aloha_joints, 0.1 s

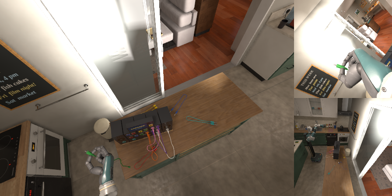R joints 128 34 -65 82 -124 69 -47, 578 -71 1655, 69 72 5, 73 -69 0, 1, tips 18 34 106, 19 55 108, 6 45 63, -10 43 56, -22 42 51. Torso joints 708. Base. Camera 409 -359 2213, 54 0 -84, -22 -96 -14
[2.242, 0.589, -1.132, 1.435, -2.168, 1.213, -0.813, 0.01, 0.018, 0.034, 0.106, 0.019, 0.055, 0.108, 0.006, 0.045, 0.063, -0.010, 0.043, 0.056, -0.022, 0.042, 0.051, 0.708, 0.000, 0.000, 0.000]

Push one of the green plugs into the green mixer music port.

[2.242, 0.591, -1.131, 1.435, -2.167, 1.213, -0.814, 0.00, 0.019, 0.041, 0.103, 0.020, 0.048, 0.104, 0.006, 0.046, 0.063, -0.010, 0.042, 0.056, -0.021, 0.042, 0.051, 0.708, -0.006, 0.020, -0.002]
